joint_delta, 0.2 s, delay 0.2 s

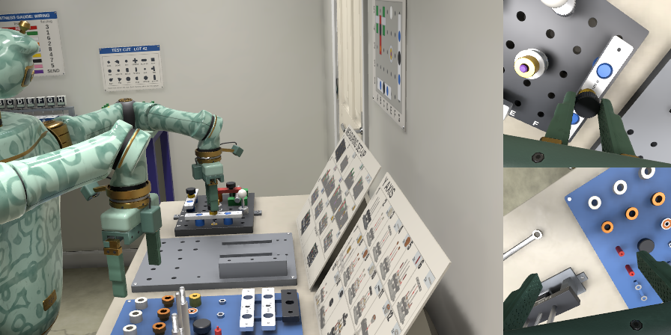R joints 124 53 -100 114 144 -113 107, 447 -238 168, 0 0 -100, 17 99 0, 110. L joints 109 78 -101 111 124 -105 -89, 435 407 61, 0 0 -100, 42 -91 0, 27. Torso joints 272. Base. Camera 785 -1147 599, -15 95 -27, 99 14 -6

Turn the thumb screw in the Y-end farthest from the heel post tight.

R502501500500502499500500 L503499499502502496043473 T499 B500500500
